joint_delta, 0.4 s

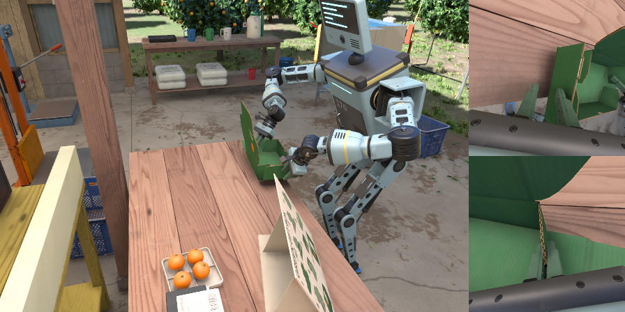R joints 104 43 -109 116 24 -54 80, 532 -134 38, 64 24 -73, 35 -94 0, 4. L joints 110 62 -100 104 102 -48 31, 518 245 95, 20 -51 -84, -11 -86 49, 29. Torso joints 416. Base. Camera 1030 1335 835, -22 -85 -48, -97 25 0

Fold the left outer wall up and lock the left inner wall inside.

R494496496497478504497501 L558401467600200509832549 T498 B500500500
